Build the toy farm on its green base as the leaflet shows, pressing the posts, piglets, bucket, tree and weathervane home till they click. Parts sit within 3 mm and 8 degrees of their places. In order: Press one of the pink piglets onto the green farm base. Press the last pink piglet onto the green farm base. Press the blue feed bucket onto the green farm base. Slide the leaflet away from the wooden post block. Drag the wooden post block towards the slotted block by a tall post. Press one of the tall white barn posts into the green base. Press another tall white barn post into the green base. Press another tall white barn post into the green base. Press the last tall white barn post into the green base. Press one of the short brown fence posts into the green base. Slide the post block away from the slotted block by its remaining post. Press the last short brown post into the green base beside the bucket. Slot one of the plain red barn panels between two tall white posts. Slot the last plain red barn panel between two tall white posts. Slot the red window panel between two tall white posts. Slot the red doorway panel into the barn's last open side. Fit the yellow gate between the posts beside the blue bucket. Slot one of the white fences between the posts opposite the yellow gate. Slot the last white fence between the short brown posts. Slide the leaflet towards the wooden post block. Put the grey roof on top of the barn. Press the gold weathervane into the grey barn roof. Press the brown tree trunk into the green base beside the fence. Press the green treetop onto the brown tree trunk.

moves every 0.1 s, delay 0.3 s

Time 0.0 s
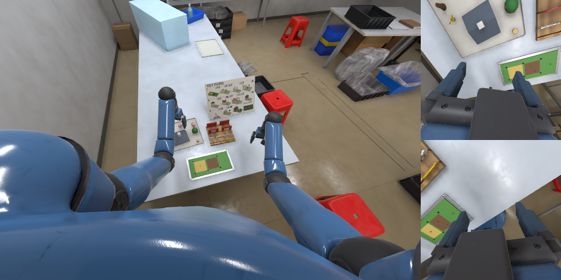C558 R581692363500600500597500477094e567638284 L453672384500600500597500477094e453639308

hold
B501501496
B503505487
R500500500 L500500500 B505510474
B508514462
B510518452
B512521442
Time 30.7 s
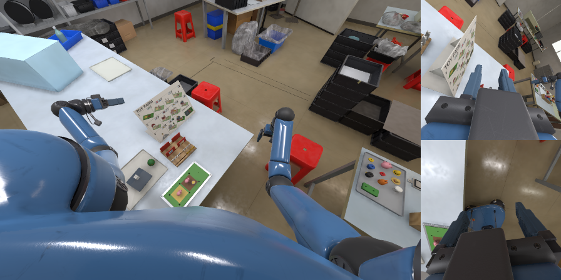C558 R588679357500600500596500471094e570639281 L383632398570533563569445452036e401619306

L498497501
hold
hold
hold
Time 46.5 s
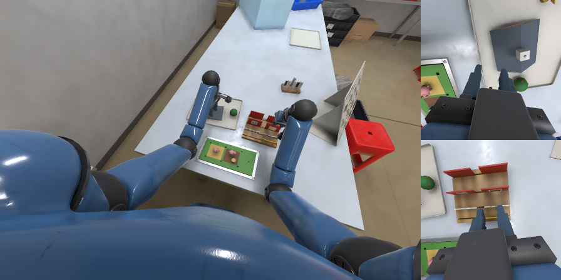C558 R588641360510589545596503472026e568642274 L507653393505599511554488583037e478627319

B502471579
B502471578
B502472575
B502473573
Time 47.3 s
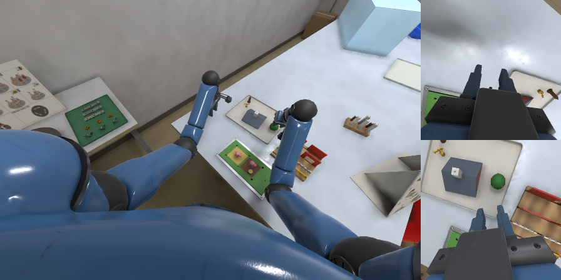C558 R588641360510589545596503472026e568642275 L507653393505599511554488583037e478627319

B501479558
B501481554
B501482550
B501483546
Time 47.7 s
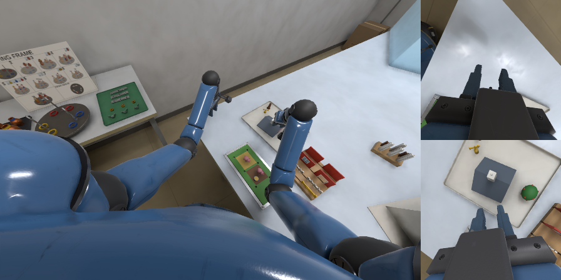C558 R588641360510589545596503472026e568642275 L507653393505599511554488583037e478627319

B500484542
B500486537
B500488533
B501490528
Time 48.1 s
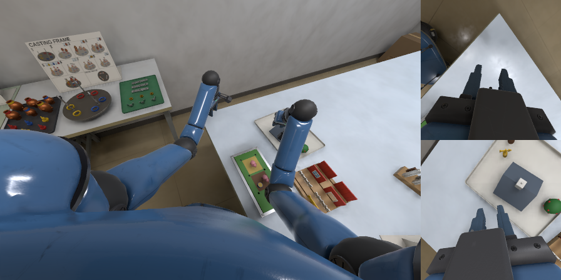C558 R588641360510589545596503472026e568642275 L508653393505599511554488583037e478627319

B500491524
B500493519
B500495514
B500497508
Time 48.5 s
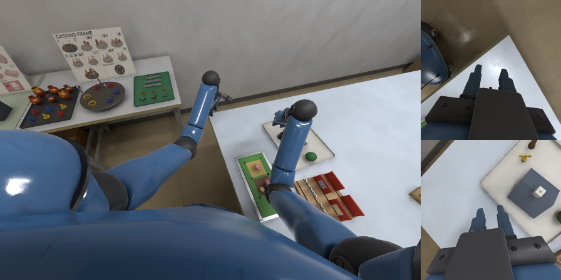C558 R588641360510589545596503472026e568642276 L508653393505599511554488583037e478627319

hold
hold
hold
R504494499500502501500
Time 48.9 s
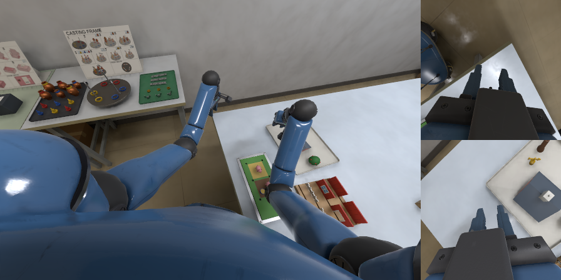C558 R588641360510589545596503472026e568642276 L507653393505599511554488583037e477627318

R512489498501507502500
R530492496502518505500
R548498493502528509500
R557501491503533511500
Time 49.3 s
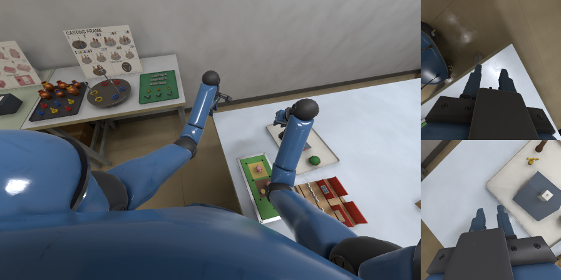C558 R590639360511589545595504469026e569642277 L508653393505599511554488583037e477627318

R559502490503535512500
R558502488501535513500
R557502486500534514500
R557502485501534515500
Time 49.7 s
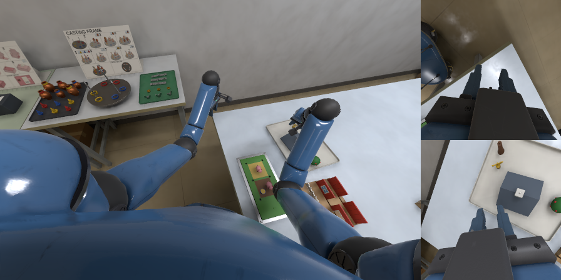C558 R611639357517589542572518433026e576640278 L507653393505599511554488583037e477627318

R556502484502533516500
R554502482503532517500
R552503480502532518500
R550503479501531520500
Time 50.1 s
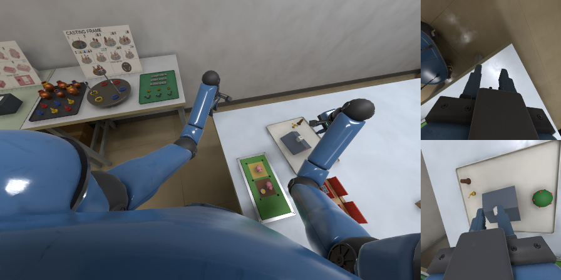C558 R637640350516593534522530407026e589635279 L508653393505599511554488583037e477627318

R548503477501531521500
R546503473499532519500
R543503471497532518500
R540502469497532518500
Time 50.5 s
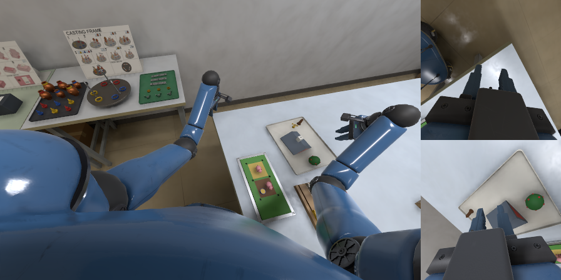C558 R660641341504595531467531411026e604627277 L507653393505599511554488583037e477627318

R538503466496533517500
R538504462498534513500
R539504459500535509500
R539504457503536505500
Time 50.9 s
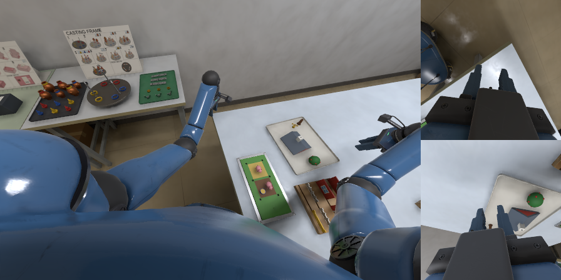C558 R679643328491595529421511439026e619617273 L507653393505599511554488583037e477627318

R539505457505537502500
R539506456505537500500
R541505456504536498500
R543506458504536498500
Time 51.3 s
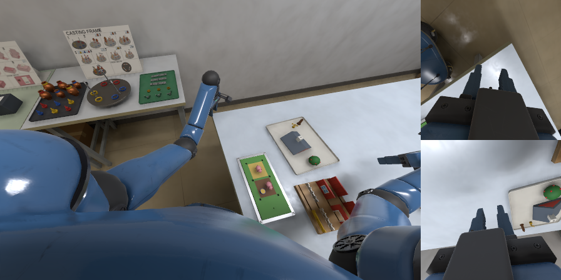C558 R696645309496593535401499490026e627614262 L507653393505599511554488583037e477627318

R545505459505536498500
R548505461504535497500
R550506463503535496500
R550506467503534495500
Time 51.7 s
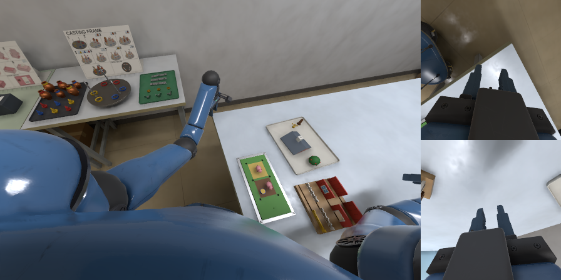C558 R715648290518591538411499545026e629617251 L507653393505599511554488583037e477627318

R549505471502531495500
R538503479501523496500
R524501487500515497500
R511500494500507498500
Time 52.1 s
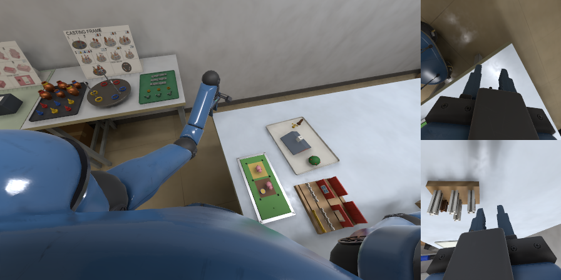C558 R737651274541587527445499584026e634612245 L507653393505599511554488583037e477627318

hold
hold
R500500501
hold
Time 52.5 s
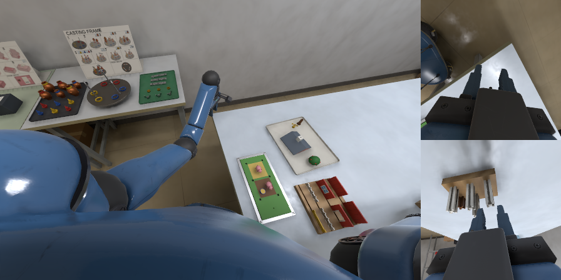C558 R746652268548586520462499593026e639603245 L507653393505599511554488583037e477627318

hold
hold
hold
R501509500500501500500
R502518500
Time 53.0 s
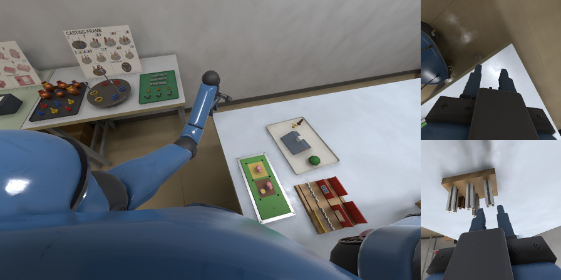C558 R746652269548585520462500593026e639603245 L507653393505599511554488583037e477627318

R501521500500501499500
R500518500
R499511500
R500502500
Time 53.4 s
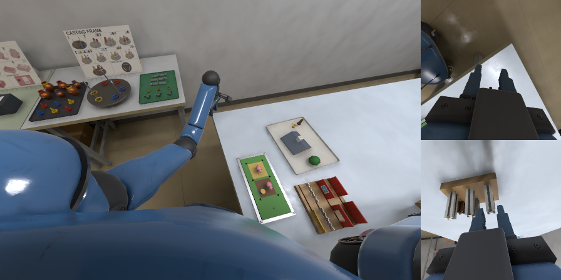C558 R746657269548585519463500593026e639602245 L507653393505599511554488583037e477627318

hold
R500499500500500500474
hold
hold
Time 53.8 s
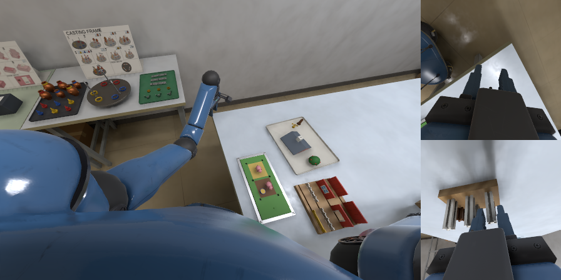C558 R746661269549585519463500593026e639603245 L507653393505599511554488583037e477627318

hold
hold
hold
hold
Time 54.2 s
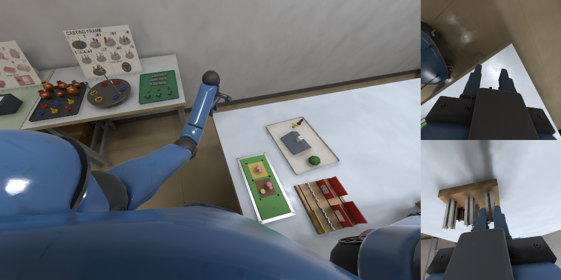C558 R746661269549585519463500593016e639602245 L507653393505599511554488583037e477627318

hold
R495500498
R488499496
R480500493
R474499491
R470500490
R468500491
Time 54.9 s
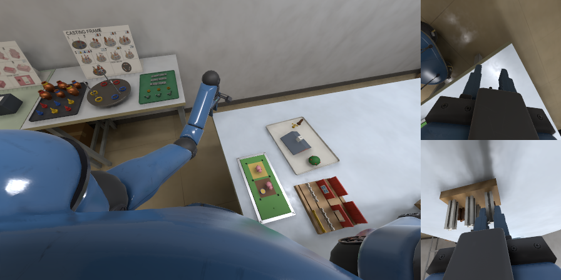C558 R743661268549585519464500593015e633612244 L507653393505599511554488583037e477627318

R468500491
R468500490
R468500490
R468500490
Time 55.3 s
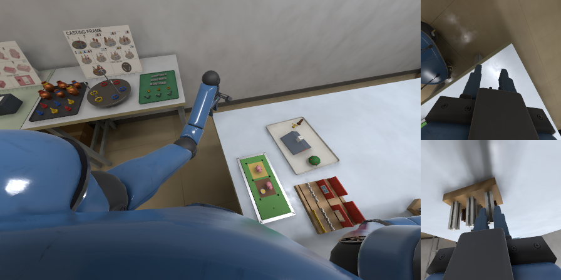C558 R731661264549585519463500593015e624625242 L507653393505599511554488583037e477627318

R469500490
R469500489
R468500489
R468500490
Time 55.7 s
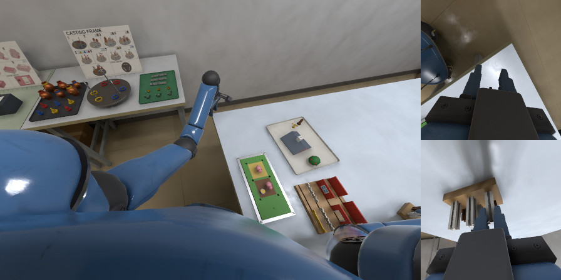C558 R717661260549585519463500593015e612635239 L507653393505599511554488583037e477627318

R468500490
R468500490
R469500490
R470500491
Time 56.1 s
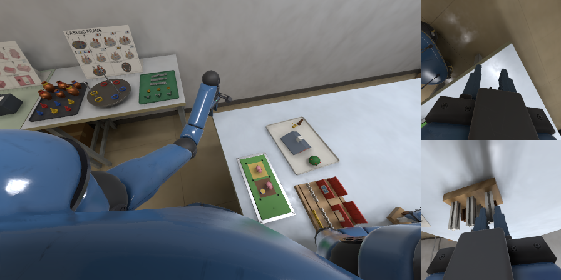C558 R702661255549585519463500593015e601643237 L507653393505599511554488583037e477627318

R473501492
R479500493
R489500496
R497500499
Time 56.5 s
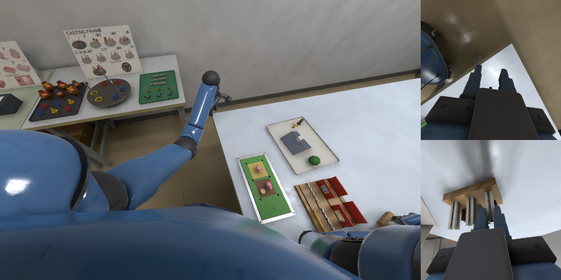C558 R688661251549585519463500593015e589648235 L507653393505599511554488583037e477627318

hold
hold
R500500500500496500500
R500500500500491500500
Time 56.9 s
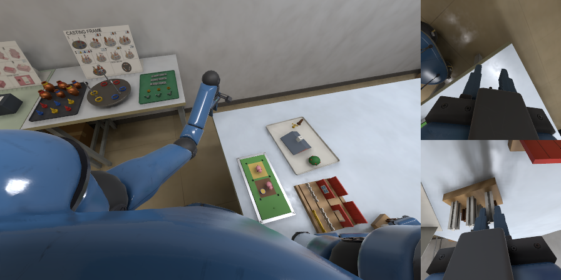C558 R683661249549585519463500593015e584650234 L507653393505599511554488583037e477627318

R500500500500489500500
R500500500500490500500
hold
hold
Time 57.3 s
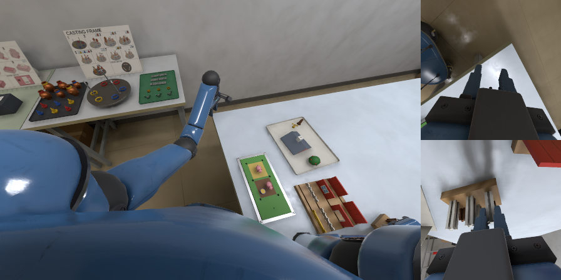C558 R683661249547585523455500589015e585650234 L507653393505599511554488583037e477627318

hold
R500498500 L500498500
R500493499e501494500 L500493500e500494500
R500487499e500486500 L500487500e500487500
R500481500e500481500 L500481500e500481500
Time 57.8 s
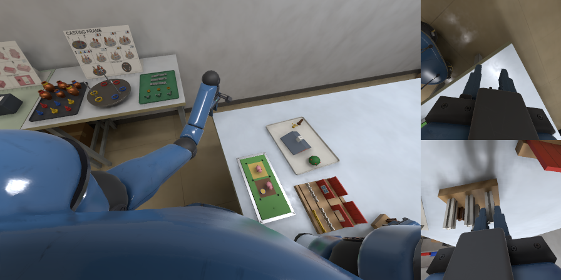C558 R683661249545585526449500586015e586649233 L507653393505599511554488583037e477627318

R499477500e502479500 L499477499e500479501
R500475500500499500500e502479500 L500475499e500479501
R500476500e502479500 L500476500e500479501
R500479500e501480500 L500479500e500480500
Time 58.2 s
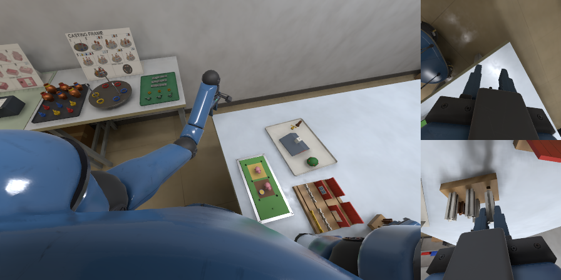C558 R683660249545585526449500586015e586649233 L507653393505599511554488583037e477627318

R500480500e500480500 L500480500e500480500
R500480500e500480500 L500480500e500480500
R500480499e500480500 L500480500e500480500
R500481499e499480500 L500481500e500481500
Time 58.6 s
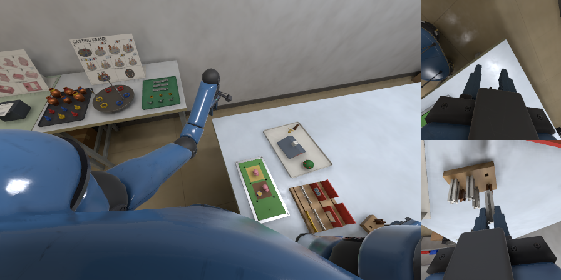C558 R683659249545585527449500586015e587649233 L507651393505599511554488583037e477626319

R499480500e499480500 L500481500e500480500
R499480500e499480500 L500481500e500480500
R500481500e499480500 L499481500e500481499
R500481500e499480500 L499481499e500481499
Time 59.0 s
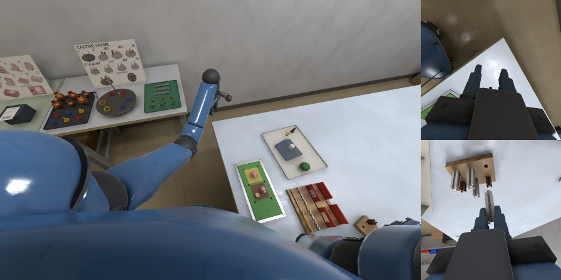C558 R683659249545585527449500586015e587649233 L508652393505599511554488583037e478626319

R500484500e498480500 L500483499e499481499
R500490500e497485500 L500489500e500486499
R500496500
hold
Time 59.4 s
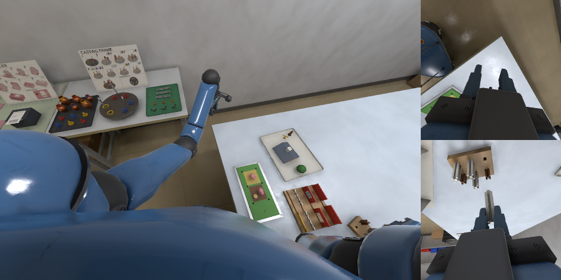C558 R683659249545585527449500586015e587649233 L507652393505599511554488583037e477626318

R500499500
hold
hold
R497494504500499500500
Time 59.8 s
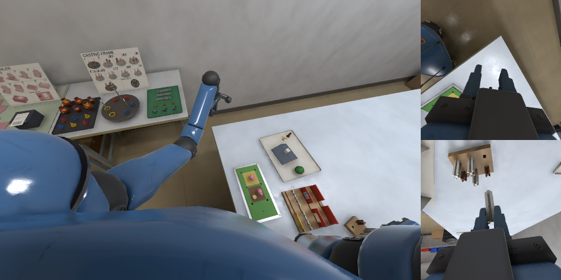C558 R683661249545585527449500586015e586649233 L507654393505599511554488583037e477627318

R493491512500497500500
R484497529500493500500
R474506544500489500500
R469510551500487500500
